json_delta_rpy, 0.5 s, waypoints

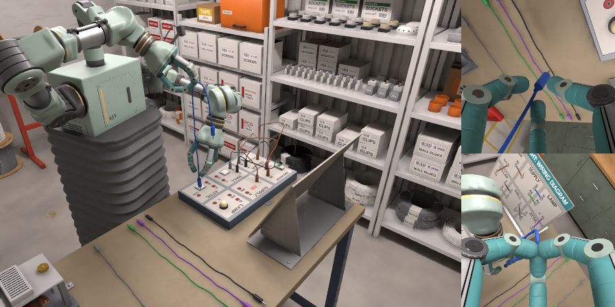R 488 -74 525, 69 31 -65, 35 -93 -7, 0, tips 0 -9 133, 6 4 134, -6 4 134. L 475 -54 229, -11 -42 -90, 22 87 -44, 24, tips 0 20 147, 17 -10 147, -17 -10 147. Base. Camera 1012 -833 841, -41 76 -50, 88 47 -1

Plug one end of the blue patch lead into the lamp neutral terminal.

{"right": {"position": {"x": -0.1, "y": -0.1, "z": 0.1}, "thumb": {"thumb_x": 0.0, "thumb_y": 6.0, "thumb_z": -3.8}, "index": {"index_x": -9.4, "index_y": -5.8, "index_z": -7.0}, "middle": {"middle_x": 8.9, "middle_y": -5.3, "middle_z": -7.8}}, "left": {"position": {"x": -4.4, "y": -11.8, "z": -28.0}, "rotation": {"roll": 0.0, "pitch": -0.1, "yaw": 0.0}, "grip": 0.15, "thumb": {"thumb_x": 0.0, "thumb_y": -1.7, "thumb_z": -0.2}, "index": {"index_x": -1.3, "index_y": 1.1, "index_z": -0.2}, "middle": {"middle_x": 0.7, "middle_y": 1.1, "middle_z": -0.2}}, "base": {"forward": 0.1, "left": 0.0, "turn_left": 0.0}}
